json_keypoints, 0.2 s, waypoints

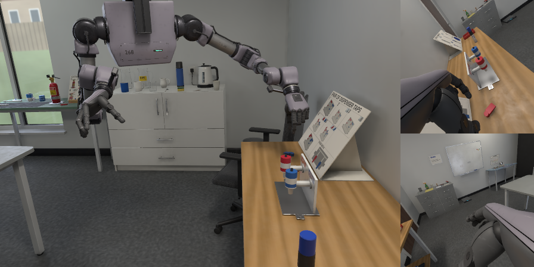R 455 -211 289, 68 29 -67, 38 -93 -2, 96, tips 15 -12 123, 26 105 124, 5 106 125, -16 106 122, -40 102 103. L 441 499 170, 1 0 -100, -97 25 0, 28, tips 15 -17 124, 23 -76 126, 5 -43 74, -11 -40 66, -27 -38 60. Base. Camera 1399 -222 525, -90 31 -30, 34 94 -5
{"right": {"points": [373.3, -246.3, 369.5, 433.6, -157.3, 290.8, 477.1, -264.8, 288.0], "thumb": [15.0, -12.0, 123.1], "index": [25.9, 105.4, 124.4], "middle": [5.0, 106.3, 125.3], "ring": [-16.1, 106.2, 121.7], "little": [-39.7, 102.0, 103.2]}, "left": {"points": [440.4, 498.9, 290.3, 417.8, 505.2, 170.2, 464.2, 493.5, 170.4], "thumb": [15.4, -16.7, 124.2], "index": [23.1, -75.6, 125.7], "middle": [5.0, -43.5, 74.3], "ring": [-11.3, -39.9, 65.7], "little": [-27.0, -37.6, 59.6]}, "base": [0.0, 0.0, 0.000]}

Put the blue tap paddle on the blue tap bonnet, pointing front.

{"right": {"points": [373.4, -246.5, 369.6, 433.7, -157.5, 290.8, 477.2, -265.0, 288.1]}, "left": {"points": [440.2, 500.2, 292.8, 417.6, 506.6, 172.7, 464.1, 494.8, 172.9], "thumb": [15.3, -17.2, 123.9], "index": [23.0, -74.7, 125.7], "middle": [5.0, -43.9, 74.2], "ring": [-11.6, -39.9, 65.0], "little": [-27.1, -37.5, 59.7]}, "base": [0.0, 0.1, 0.000]}
